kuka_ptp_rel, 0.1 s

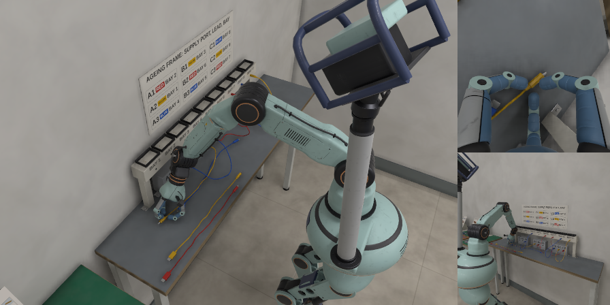R joints -15 50 88 -124 -32 126, 539 281 13, 9 52 -85, 92 27 27, 21, tips 0 -19 133, 15 9 133, -16 9 133. Torso joints 278. Base. Camera -101 924 1178, 36 -63 -69, -87 -49 0

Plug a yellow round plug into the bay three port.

PTP_REL {A1 -0.01, A2 0.38, A3 -0.22, A4 0.21, A5 0.09, A6 -0.24}
GRIP(14.9)
SET_thumb({thumb_x 0.0, thumb_y 5.0, thumb_z 0.0})
SET_index({index_x -4.1, index_y -3.1, index_z -0.1})
SET_middle({middle_x 4.9, middle_y -3.0, middle_z -0.1})
